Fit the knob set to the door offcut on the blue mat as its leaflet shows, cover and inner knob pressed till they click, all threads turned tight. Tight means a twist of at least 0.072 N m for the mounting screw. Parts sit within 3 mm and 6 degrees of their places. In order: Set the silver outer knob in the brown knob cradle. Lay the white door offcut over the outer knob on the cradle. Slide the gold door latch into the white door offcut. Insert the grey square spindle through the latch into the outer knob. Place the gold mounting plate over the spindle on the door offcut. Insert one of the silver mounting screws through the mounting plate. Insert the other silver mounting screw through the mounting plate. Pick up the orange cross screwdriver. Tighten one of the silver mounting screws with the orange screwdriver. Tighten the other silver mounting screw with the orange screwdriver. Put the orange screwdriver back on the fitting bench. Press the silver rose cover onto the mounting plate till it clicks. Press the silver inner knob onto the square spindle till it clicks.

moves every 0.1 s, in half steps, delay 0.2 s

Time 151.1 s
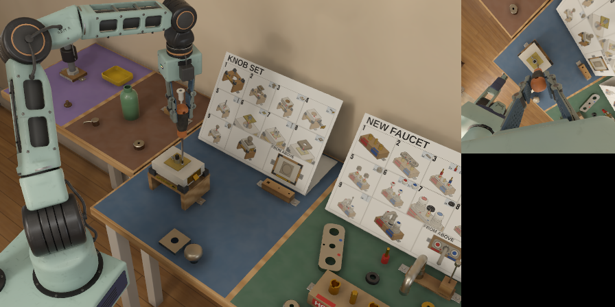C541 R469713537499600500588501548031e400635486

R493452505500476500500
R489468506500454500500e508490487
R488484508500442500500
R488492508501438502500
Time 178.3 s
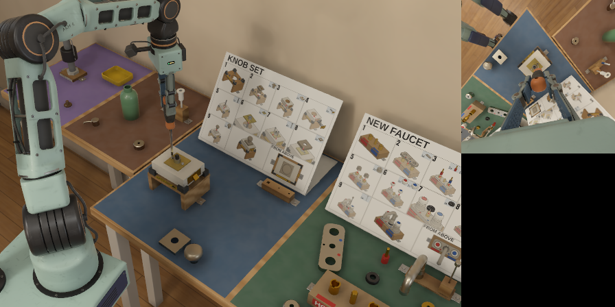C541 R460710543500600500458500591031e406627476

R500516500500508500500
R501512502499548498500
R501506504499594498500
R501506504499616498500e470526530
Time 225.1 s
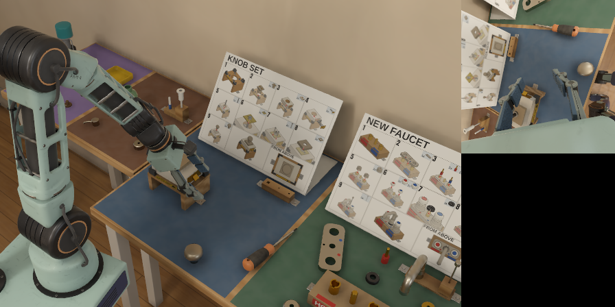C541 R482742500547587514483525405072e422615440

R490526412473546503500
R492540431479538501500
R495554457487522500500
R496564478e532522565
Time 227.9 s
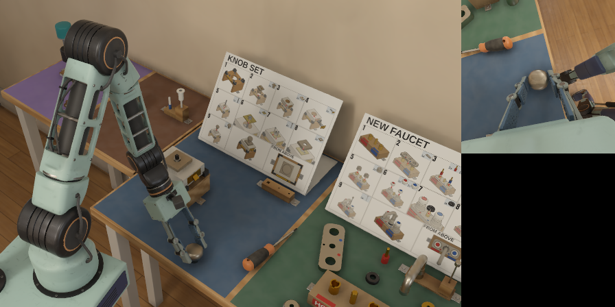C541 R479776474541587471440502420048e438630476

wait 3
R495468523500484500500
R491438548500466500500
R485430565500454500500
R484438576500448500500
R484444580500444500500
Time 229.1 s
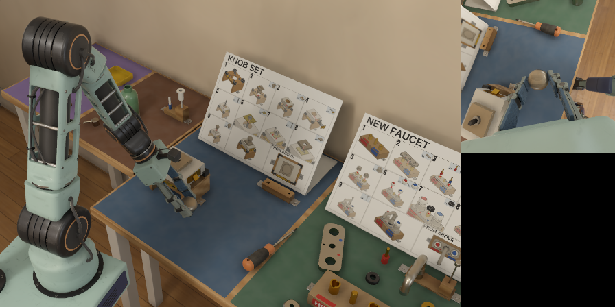C541 R473754499551586499495501400048e427619457

R483454583500442500500
R482460581500444500500
R480462581502444499500
R481464577502442499500
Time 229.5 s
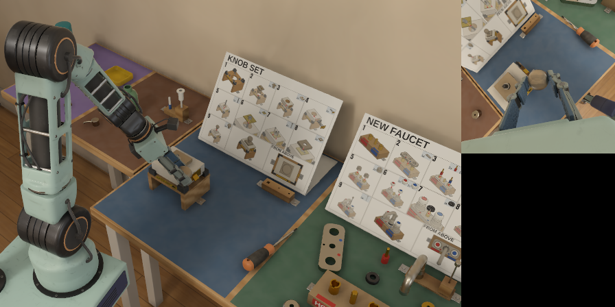C541 R469744517546586520538501408048e423616449

R483470572500444500500
R486486562500456500500
R488502549502468499500
R493504528502482499500
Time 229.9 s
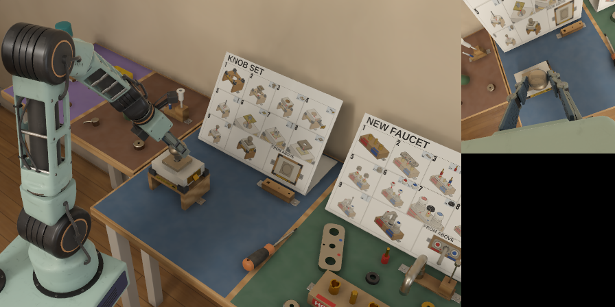C541 R465737533535586537572501431048e423616446

hold
hold
hold
hold
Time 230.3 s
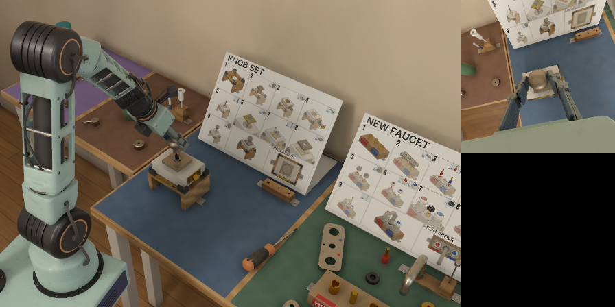C541 R463738538530586541579501439048e425617449

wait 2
R499502498
R499506498498500501500
R499510498
R500510500
R499510498
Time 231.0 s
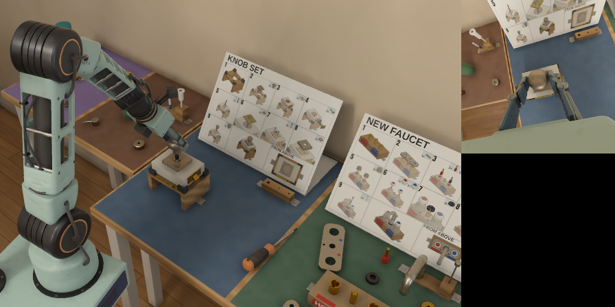C541 R463739538530586540579501439048e425617449

R497510499
R498510501
R500510500
R500510500
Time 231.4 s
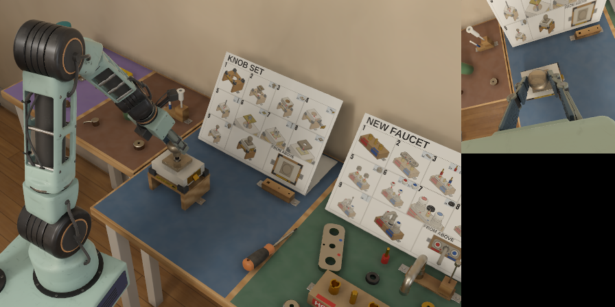C541 R463741538530586540579501439048e426617451

R500510500
R500510500
R499512498
R499508498
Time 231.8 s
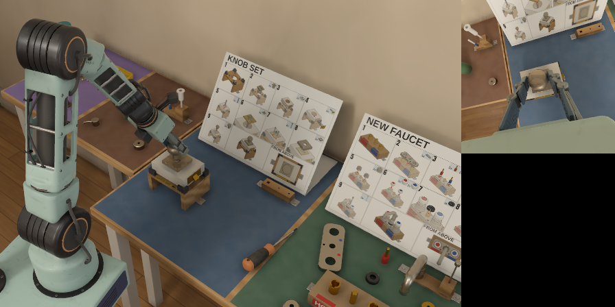C541 R463744538530586540579501439048e426618453

R500498500
hold
R500500500
hold
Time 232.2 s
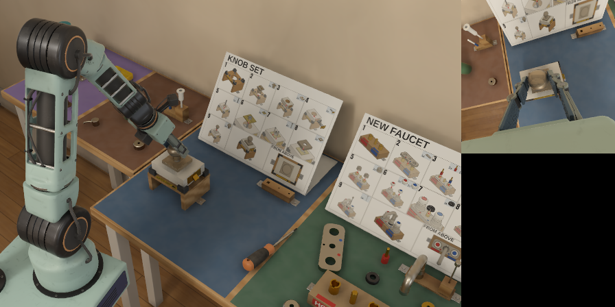C541 R463744538530586541579501439048e426618453

hold
hold
R499506498
R499514498
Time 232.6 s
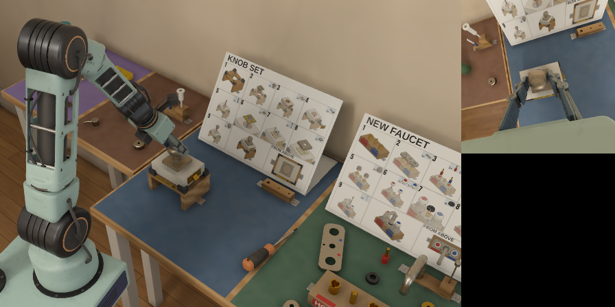C541 R463744538530586540579501439048e426618453

R499518498
R499522498
R499524498497500503500
R497522499
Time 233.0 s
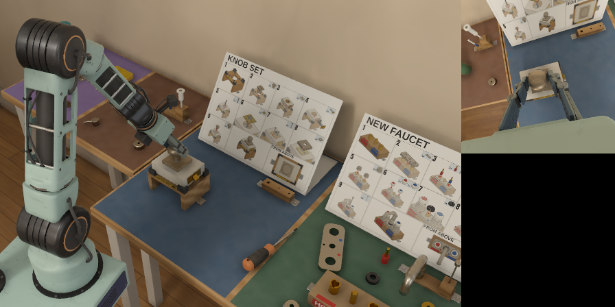C541 R463745538531586541579501439048e426618454

hold
hold
R498510501496500501500
R498500501
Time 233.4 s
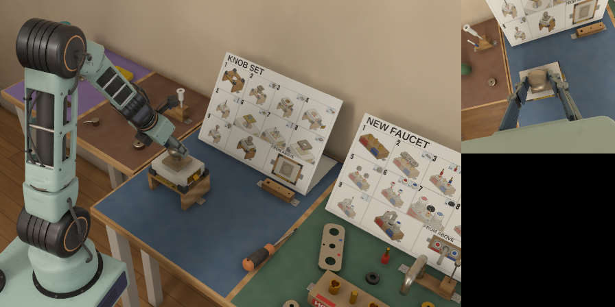C541 R463745538531586542579501439048e426618454

R498498501
hold
hold
R498498501500500500522
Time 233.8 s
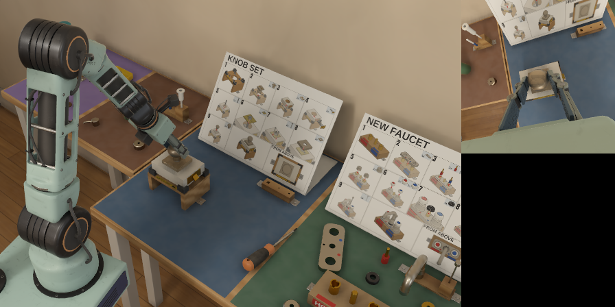C541 R463745538530586540579501439048e426618454

hold
hold
hold
hold
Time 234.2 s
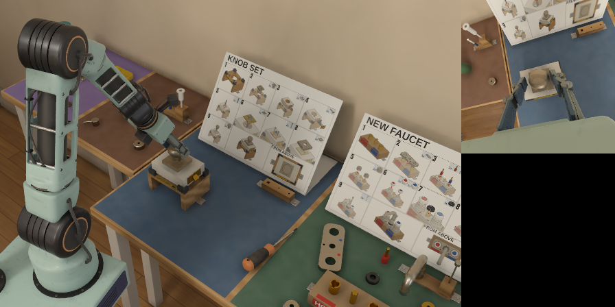C541 R463745538530586540579501439066e426618454

hold
R502468499
R501434497500500500530
R495416491
R488416485
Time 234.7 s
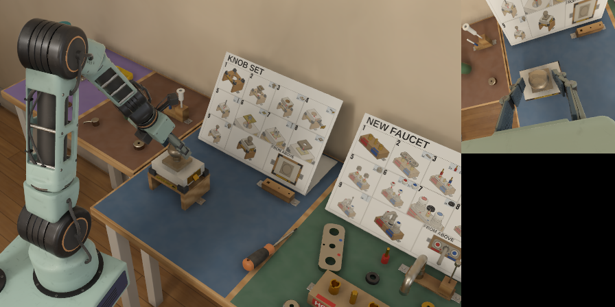C541 R463742538530587540579501439070e426617451

R484412480
R482416479
R486448486
hold
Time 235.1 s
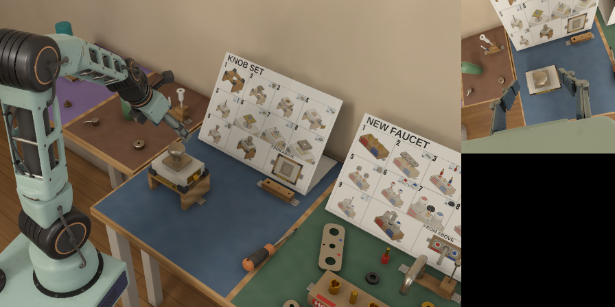C541 R461723535530586541579501439100e417614436

hold
R501500502
hold
hold
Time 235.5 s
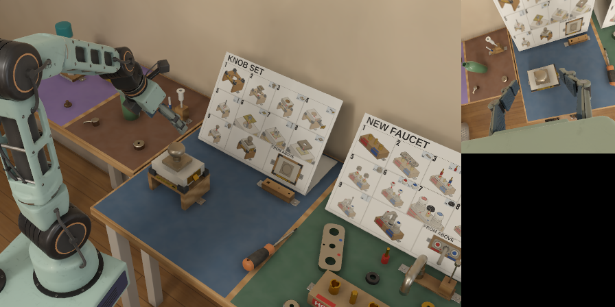C541 R459717533529587540579502439100e413614431

hold
hold
hold
hold
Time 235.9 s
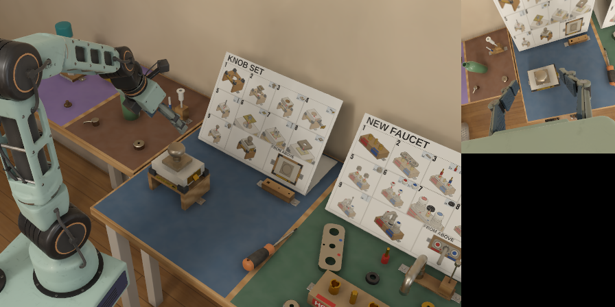C541 R459716533529587540579501439100e413614431

hold
hold
hold
hold
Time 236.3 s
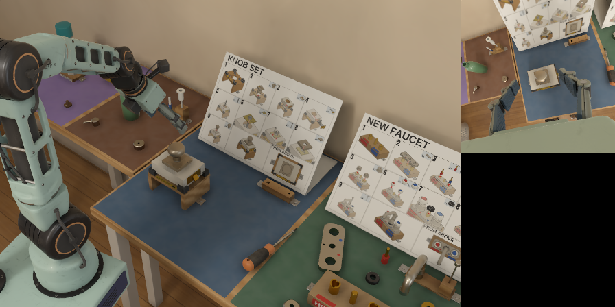C541 R459716533529587540579501439100e413614431

done
